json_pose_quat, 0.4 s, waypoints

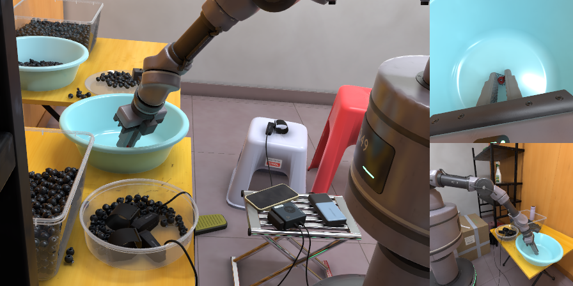R 615 -347 25, 31 -37 -88, -77 -63 0, 16. Camera 517 729 634, -10 -87 -48, -99 6 10
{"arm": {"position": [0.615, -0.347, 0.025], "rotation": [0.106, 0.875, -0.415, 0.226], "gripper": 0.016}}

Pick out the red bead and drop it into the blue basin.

{"arm": {"gripper": 0.045}}
